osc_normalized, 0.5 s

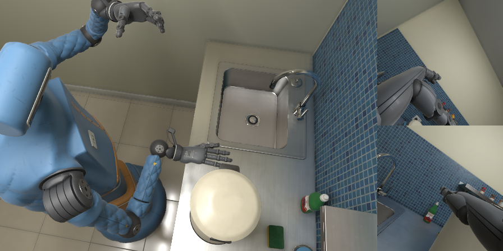R 494 -242 261, 54 -30 -78, 59 -53 61, 26, tips 57 103 74, 33 139 101, 6 153 101, -22 144 97. L 392 71 753, -21 -96 17, -97 19 -15, 96, tips 17 13 122, 29 -106 124, 6 -107 125, -18 -107 121. Camera 259 -518 1367, 18 37 -91, 90 -45 0

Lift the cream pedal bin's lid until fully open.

[0.021, -0.033, 0.270, -0.017, -0.074, -0.076, 0.44, 0.000, 0.000, 0.000, 0.000, 0.025, -0.025, 0.000, 0.000, 0.000, 0.000, 0.000, 0.000, 0.002, -0.001, 0.000, 0.000, 0.000, 0.000, -1.00, 0.000, 0.000, 0.000, 0.000, 0.000, 0.000, 0.000, 0.000, 0.000, 0.000, 0.000, 0.000]
